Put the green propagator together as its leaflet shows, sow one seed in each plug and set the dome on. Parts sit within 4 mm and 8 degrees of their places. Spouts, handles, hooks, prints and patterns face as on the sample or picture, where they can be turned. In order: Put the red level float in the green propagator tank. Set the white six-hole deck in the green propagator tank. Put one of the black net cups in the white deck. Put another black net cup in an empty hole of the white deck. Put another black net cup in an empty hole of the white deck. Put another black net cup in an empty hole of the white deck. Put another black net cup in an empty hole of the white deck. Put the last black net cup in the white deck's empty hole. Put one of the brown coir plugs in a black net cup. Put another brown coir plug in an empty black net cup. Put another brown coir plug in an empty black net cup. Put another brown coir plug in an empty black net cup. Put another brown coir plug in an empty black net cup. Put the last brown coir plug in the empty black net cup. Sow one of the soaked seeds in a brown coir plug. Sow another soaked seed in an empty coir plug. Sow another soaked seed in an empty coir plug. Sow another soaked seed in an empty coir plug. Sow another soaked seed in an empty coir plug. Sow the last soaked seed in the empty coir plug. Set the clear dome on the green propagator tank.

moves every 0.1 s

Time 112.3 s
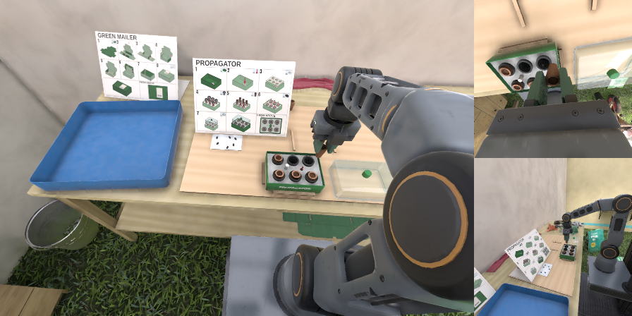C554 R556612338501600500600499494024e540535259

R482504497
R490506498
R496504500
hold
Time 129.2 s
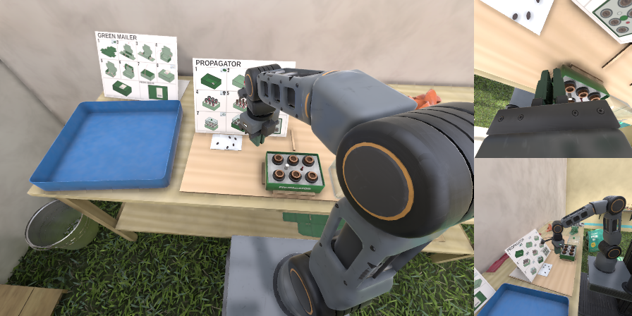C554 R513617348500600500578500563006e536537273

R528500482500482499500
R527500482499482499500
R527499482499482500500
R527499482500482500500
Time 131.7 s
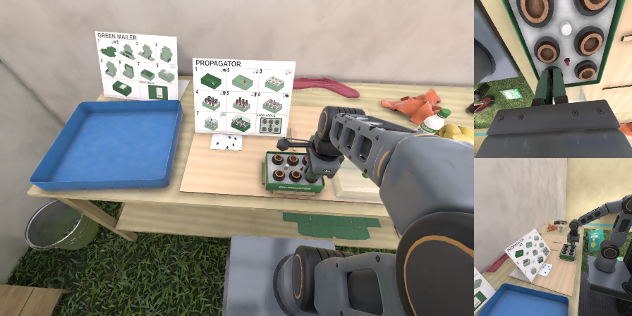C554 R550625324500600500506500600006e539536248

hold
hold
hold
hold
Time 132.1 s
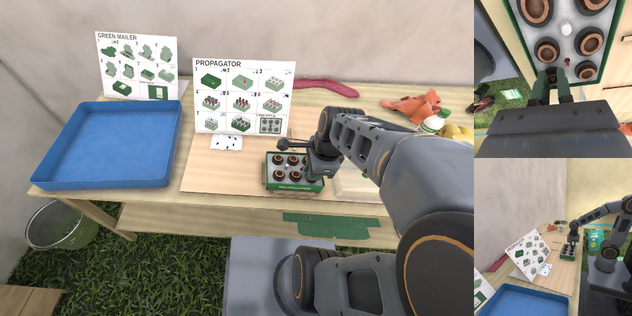C554 R550624324500600500506500600016e539536248

hold
R500499500
R500495500
R499490500500501500500
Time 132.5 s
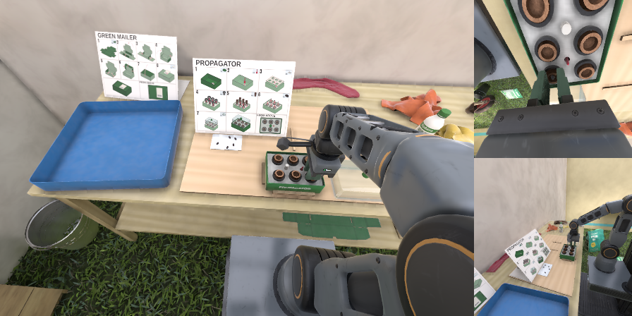C554 R550623323500600500506500600016e539536248

R495487503500505500500
R490488506500509500500
R485492509500513500500
R481495511500516500500
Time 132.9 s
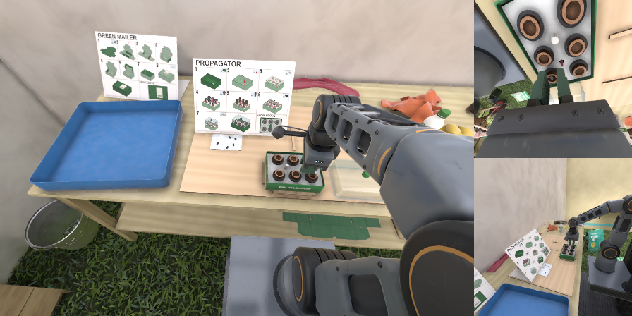C554 R546619326500600500518500598016e539536248

R479497512500518500500
R479498512500518500500
R479499513500518501500
R479500513500519501500
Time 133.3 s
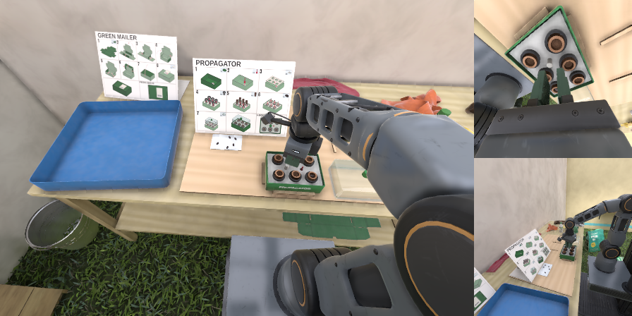C554 R537618331500600500544500590016e541536253

R479500512500519500500
R480500512500518500500
R480500512500518501500
R479500512501518501500
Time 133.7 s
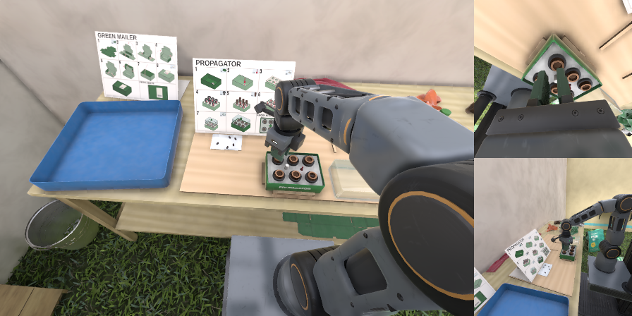C554 R526618337500600499570500572016e540535259

R479500512501518500500
R479500513500518500500
R479500513500518500500
R479500512500519500500
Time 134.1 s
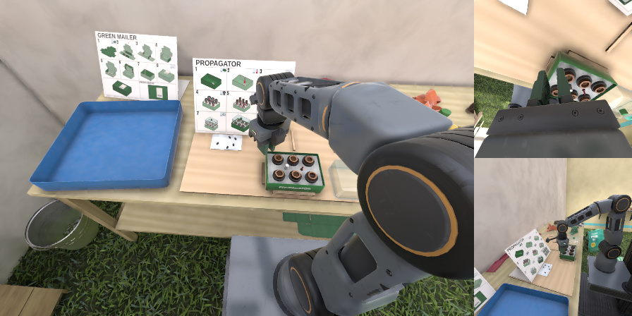C554 R517618343501600500587499550016e538536266

R479500512500519501500
R479500512500518501500
R480500512500518500500
R479500512500518500500
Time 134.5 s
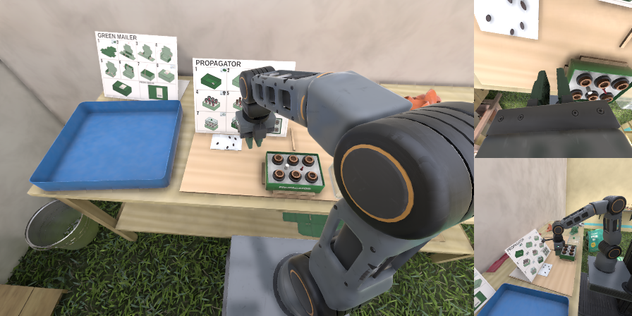C554 R509618347501600499596500527016e535537273

R479500512501518500500
R479500512501518501500
R480500513500518501500
R480500513500518500500
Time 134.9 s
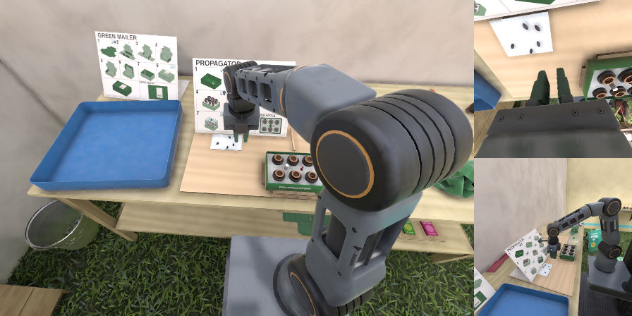C554 R499618354500600500600500496016e531539279

R479501512500518500500
R479502512500518500500
R479503512500518500500
R479504512501518501500
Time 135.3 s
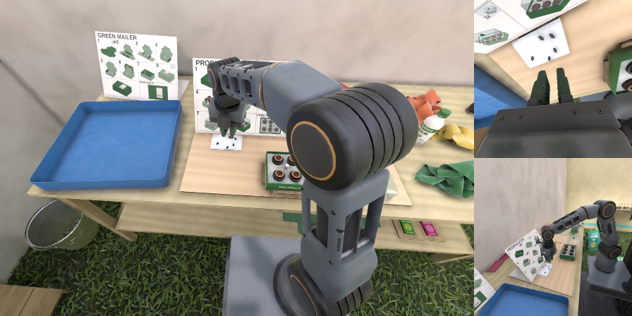C554 R491619358501600499596499473016e526542286

R480506512501518501500
R481509511500517500500
R484513509500514500500
R488515507500511500500
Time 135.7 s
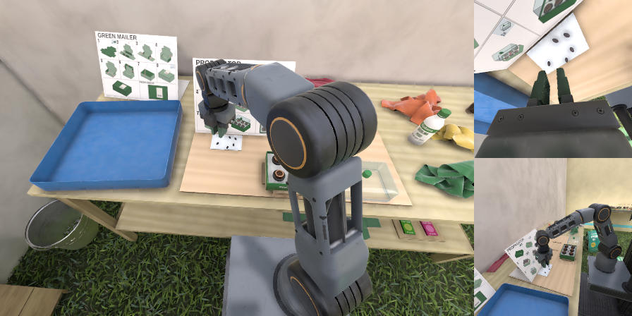C554 R482624363501600500585499448016e521546292

R493515504500506500500
R497513502
hold
R500502500500500501500
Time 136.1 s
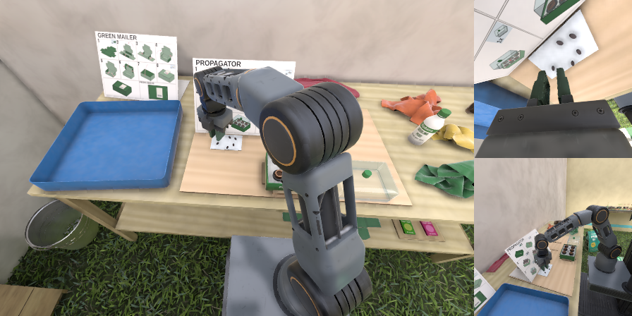C554 R481628364501600500584499445016e519548295

hold
hold
hold
R501507500500501500497
R501515500500502500496
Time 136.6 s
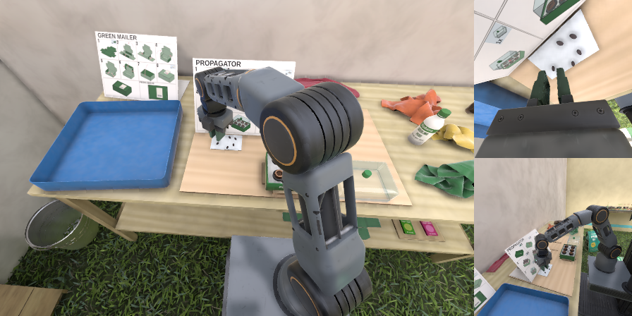C554 R481629364500600500583500444016e519548295

R500517501
R500515500
R500512500
R500508500
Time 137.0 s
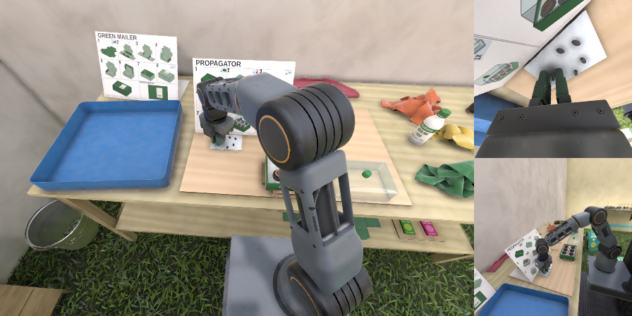C554 R481636364500600500582500443012e518549297

R500504500
hold
hold
R500500500500501500497
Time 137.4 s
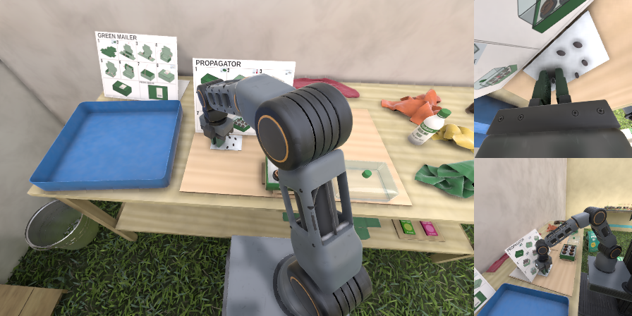C554 R481637364500600499582500443012e518549297

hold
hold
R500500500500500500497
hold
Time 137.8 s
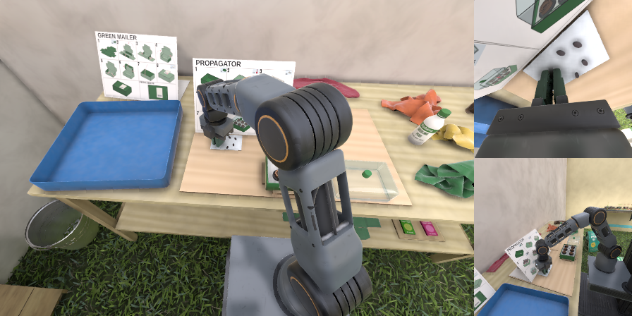C554 R481637364500600499582500443006e518550297

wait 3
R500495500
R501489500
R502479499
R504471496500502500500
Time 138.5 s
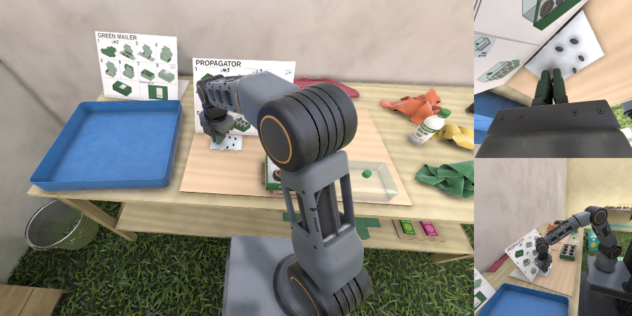C554 R481632364500600500582500443006e519548296

R513467489500508500500
R522468483500513500500
R527476479500516500500
R528486477500518499500
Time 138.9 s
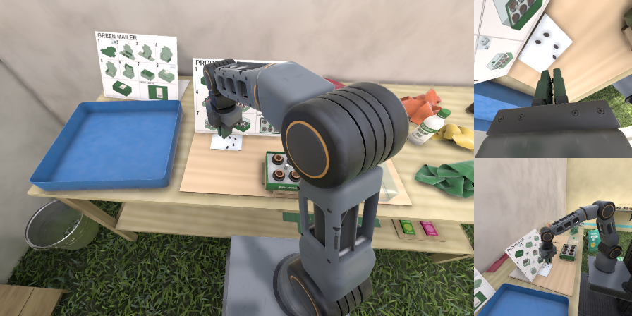C554 R488620359500600500573500432007e526542286

R529493476500518499500
R529496476500518500500
R529499477500518500500
R529500477499518500500
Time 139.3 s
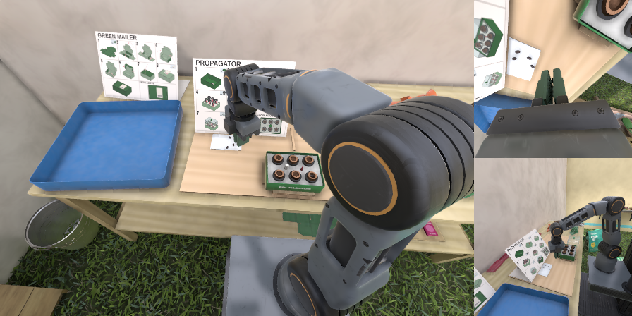C554 R500617348500600500552500415006e533537274

R529500477499517500500
R529500476500517500500
R529500476500518499500
R529500477500518499500
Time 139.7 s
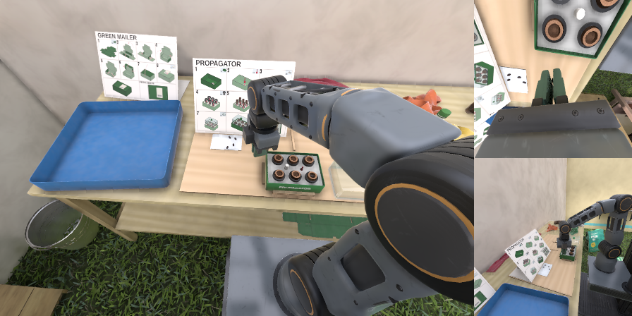C554 R515617337500600500524500403006e539535261

R527501478500517500500
R526501479500516500500
R522501482499513500500
R517501486499510500500
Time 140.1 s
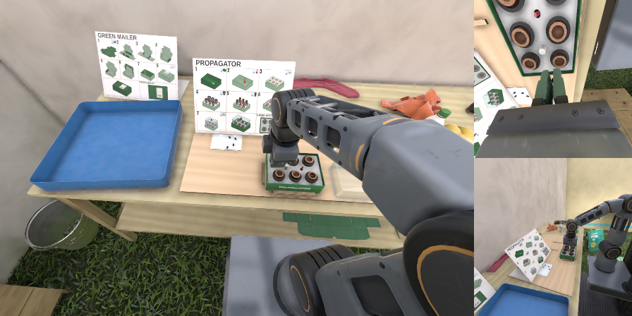C554 R526617328500600500501500400006e542536250

R511503491500507499500
R506505495500504499500
R503504498
R501501500
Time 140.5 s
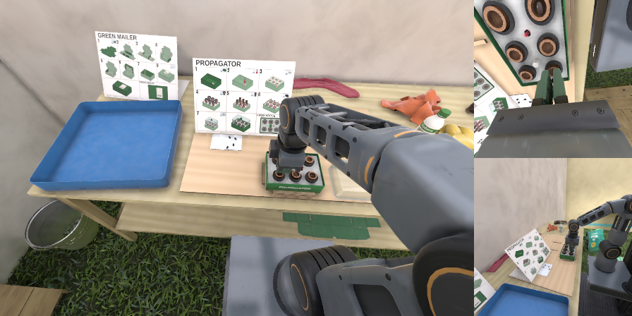C554 R529619325500600500494500400006e542536247

hold
hold
hold
R500507500
R500513500
